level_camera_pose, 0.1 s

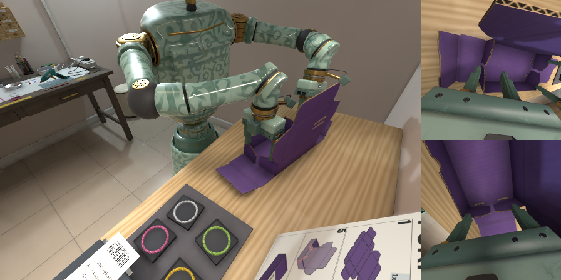R 125 402 443, 1 100 0, 60 -1 -80, 89. L 297 381 570, -16 94 -30, -78 -30 -55, 43. Base. Camera 475, -4 63 77, 100 7 0
R531600361501600500560499420089 L574595393484594470422470445043 B500500500

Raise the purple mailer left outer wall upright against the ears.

R531604361500600500560500420089 L586594401478592466425462445037
